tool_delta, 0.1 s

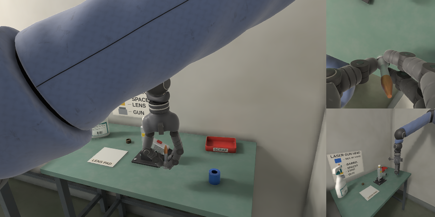R -21 429 634, 3 100 1, 100 -3 1, 6, tips 0 -15 176, 15 14 178, -15 14 177. Base. Camera 525, -2 36 93, 100 6 0

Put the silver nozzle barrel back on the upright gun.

R526491454500500500494t500510496i500492497m500493497 B500500500
